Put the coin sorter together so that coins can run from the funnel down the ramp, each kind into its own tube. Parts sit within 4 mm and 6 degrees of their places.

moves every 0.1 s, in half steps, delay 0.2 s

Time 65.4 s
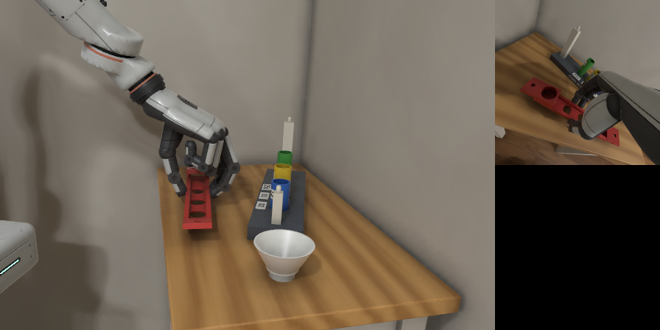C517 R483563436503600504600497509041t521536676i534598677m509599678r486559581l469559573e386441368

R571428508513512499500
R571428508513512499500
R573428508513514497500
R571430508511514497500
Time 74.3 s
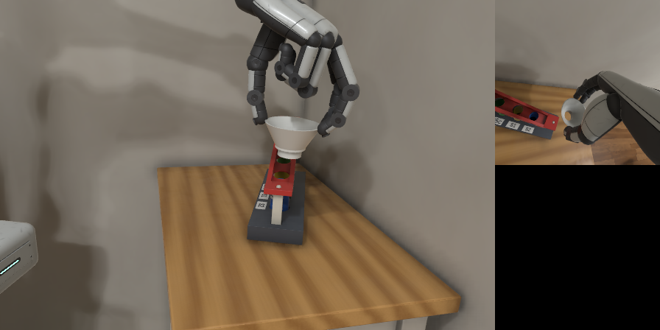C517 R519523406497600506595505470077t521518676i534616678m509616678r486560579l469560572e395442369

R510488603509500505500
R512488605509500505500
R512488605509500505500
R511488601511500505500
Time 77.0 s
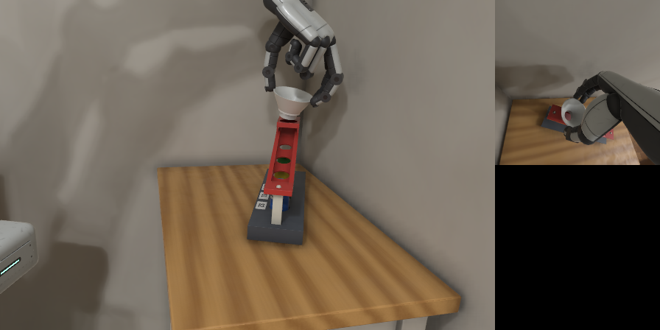C517 R525522460487597520594519471077t521518676i534616678m509616678r486560579l469560572e417454390

hold
R499496496495500496500
R496496499490500493500
R495498505486500490500
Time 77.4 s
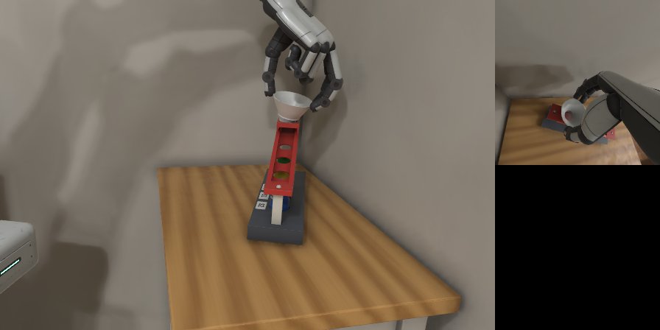C517 R525524460487597519594519471077t521518676i534616678m509616678r486560579l469560572e417454390

R491498510483500487500
R488500511483500487500
R488504511482500489500
R489506509484500489500
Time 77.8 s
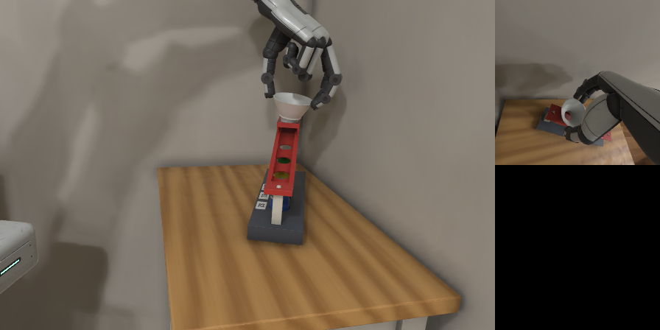C517 R525524460493599510595510469077t521518676i534616678m509616678r486560579l469560572e416454393

R489508509488500492500
R492506506493500496500
R498506501
R498502499
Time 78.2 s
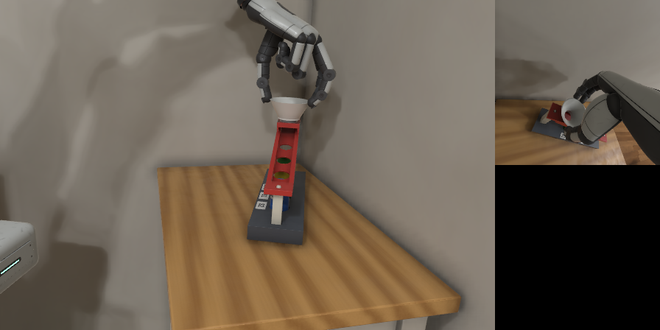C517 R523525463501600498595498469077t521518676i534616678m509616678r486560579l469560572e415455397

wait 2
Rt500507500i499497500m500496499r500501500
R497496497t500502500i500499500m500499500
Rt500499500i500501500m500501500r500499500
Rt500499500r500499500
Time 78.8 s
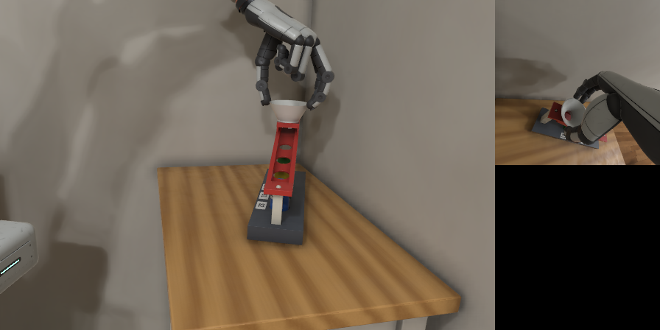C517 R523526463501600498595498469078t521517677i534616678m509616678r486561580l469560572e415455397

Rt500498500i500502500m500502500
Rt500498500i500503500m500503500
Rt500494500i500506500m500506500r500500502l500499502
Rt500492500i500507500m500507500r500497504l500500504
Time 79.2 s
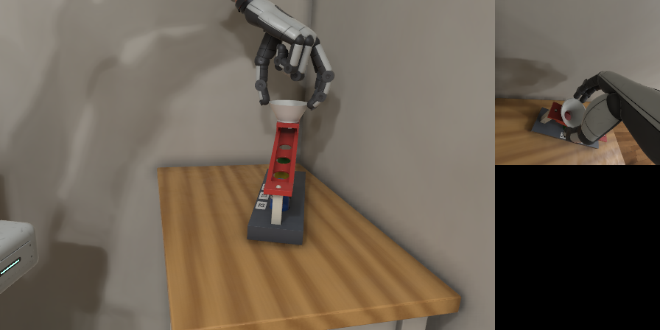C517 R523526463501600498595498469082t521515677i534618678m509619678r486560580l469560572e415455397

Rt500494500m500505500r500498508l500499505
Rr500499506l501497508
R499488498r500500504
R499468498r500500503l501499503
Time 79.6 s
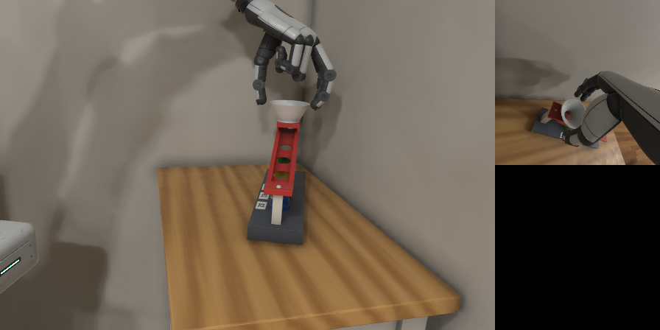C517 R523526463501600498595498469096t521508677i534625678m509625678r486557587l469558578e415455397

R486454490r500500503l501500502
R461456476r500500503l501500502
R438464462r500500503
R424470452r500500503l500499502
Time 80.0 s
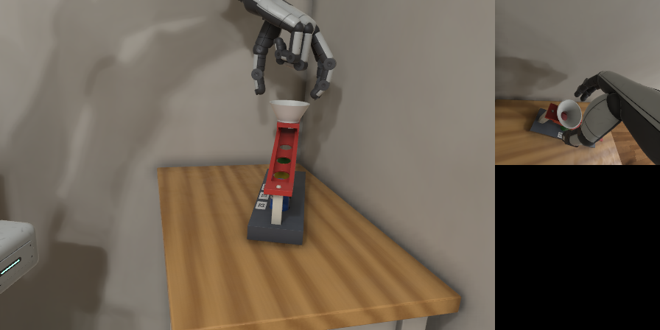C517 R519519461501600498595498469096t521508676i534625678m509625678r486557591l470556583e411452394

R417474447
R416478445
R419478448
R424480452498500501500
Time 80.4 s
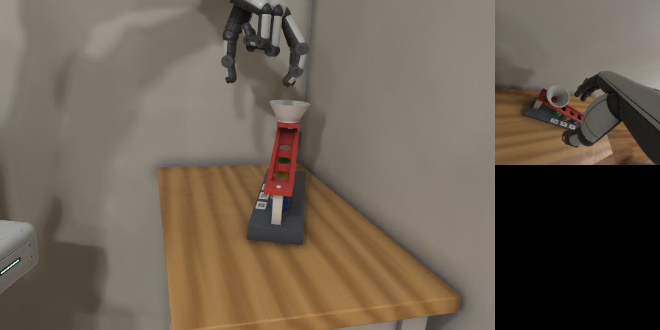C517 R503513450503600499595497469096t521508676i534625678m509625678r486557593l470555585e397444381

R433482458
R445486466
R461490475
R474492480
